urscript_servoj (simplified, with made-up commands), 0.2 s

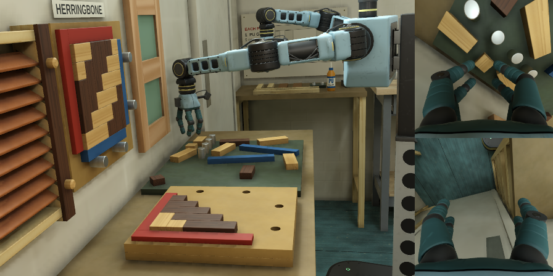R joints 107 45 -94 95 103 -97 -40, 495 -196 248, 0 0 -100, 0 100 0, 112, tips 19 -66 131, 19 66 131, -19 66 131, -19 -66 131. L joints 86 39 -93 52 -89 83 158, 605 343 90, 0 -1 -100, -82 57 0, 30, tips 18 23 131, 19 -23 131, -19 -23 131, -19 23 131. Torso joints 746. Base. Camera -180 1766 462, 44 -87 -24, -90 -44 -7
right: servoj([1.8690, 0.7829, -1.6361, 1.6509, 1.7916, -1.6974, -0.6954])
right: rq_move(0)
right: set_thumb([0.019, -0.066, 0.131])
right: set_index([0.019, 0.066, 0.131])
right: set_middle([-0.019, 0.066, 0.131])
right: set_ring([-0.019, -0.066, 0.131])
left: servoj([1.5006, 0.6767, -1.6255, 0.9047, -1.5458, 1.4572, 2.7649])
left: rq_move(186)
left: set_thumb([0.018, 0.023, 0.131])
left: set_index([0.019, -0.023, 0.131])
left: set_middle([-0.019, -0.023, 0.131])
left: set_ring([-0.019, 0.023, 0.131])
set_torso([0.746])
set_base([0.000, 0.000, 0.0000])

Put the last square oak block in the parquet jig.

left: servoj([1.4884, 0.6735, -1.6298, 0.9015, -1.5533, 1.4386, 2.7678])
left: rq_move(187)
left: set_ring([-0.019, 0.024, 0.131])
set_base([0.000, 0.000, -0.0002])
